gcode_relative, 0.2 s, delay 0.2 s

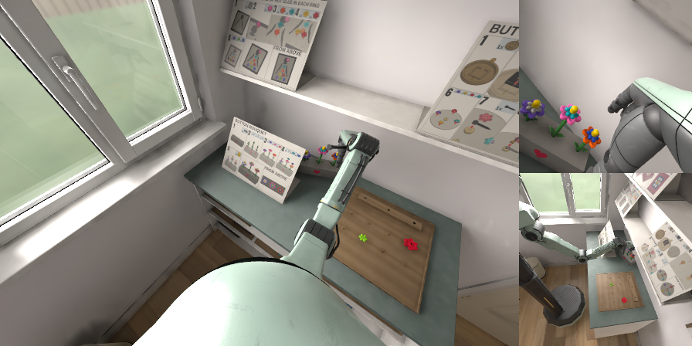R 744 -372 1049, 23 -7 -97, 93 -27 24, 81, tips 19 -13 147, 20 121 150, 8 52 90, -13 49 79. Base. Camera 107 -1 1657, 64 0 -77, 0 -100 0

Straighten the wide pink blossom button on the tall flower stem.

M2
